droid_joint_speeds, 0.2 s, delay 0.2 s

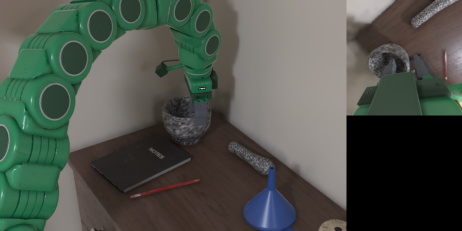R joints -11 11 -8 17 19 25 37, 657 271 102, 4 9 -99, -34 -94 -10, 50. Camera 1 -804 841, 41 76 -51, 87 -50 -4

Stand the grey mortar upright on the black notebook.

[-0.04, 0.02, 0.00, 0.05, 0.02, -0.08, -0.04, 0.47]
